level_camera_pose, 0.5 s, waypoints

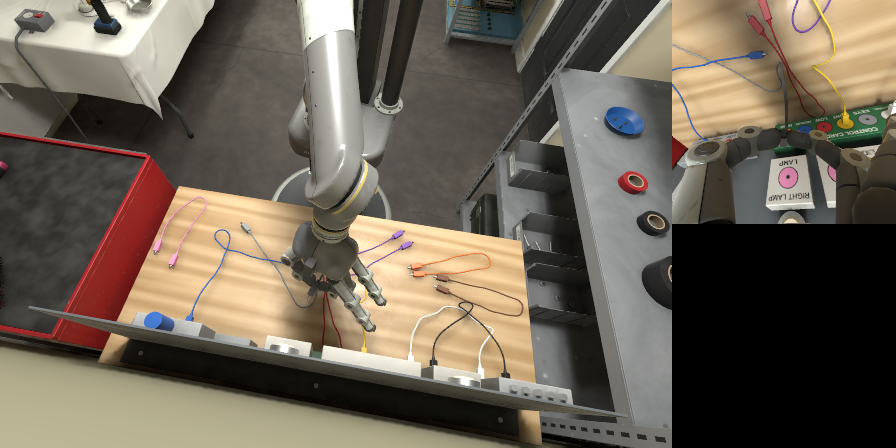R -18 649 195, -13 96 -23, 88 1 -47, 6, tips 0 -16 157, 30 126 155, 0 13 159, -30 128 154. Base. Camera 1666, 3 89 46, 100 -3 0
R496662299487596477588501453006t500500500i500500500m500500500r500500500 B500500500

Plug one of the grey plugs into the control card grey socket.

R522672294491591459598500479000t500521486i500500501m500468475r500500501
